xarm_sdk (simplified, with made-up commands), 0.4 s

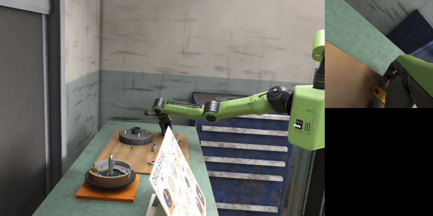R 323 -721 827, -13 13 -98, -72 -70 0, 17, tips 17 24 106, 17 69 107, 6 44 75, -10 40 66. Base. Camera 1246 724 1380, -51 -83 -22, -86 51 6
arm.set_servo_cartesian([323.1, -720.6, 826.8, 179.8, 10.5, -45.8])
arm.set_gripper_position(155)
arm.move_thumb(17.1, 23.9, 106.5)
arm.move_index(17.0, 69.3, 107.3)
arm.move_middle(6.3, 43.6, 74.6)
arm.move_ring(-9.9, 39.8, 66.1)
base.move(0.0, 0.0, 0.0)

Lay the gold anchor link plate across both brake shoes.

arm.set_servo_cartesian([323.3, -720.8, 826.2, 179.9, 10.4, -45.7])
arm.set_gripper_position(70)
arm.move_thumb(18.1, 31.8, 104.6)
arm.move_index(18.3, 62.0, 105.9)
arm.move_middle(6.3, 43.5, 71.5)
arm.move_ring(-9.9, 39.8, 63.1)
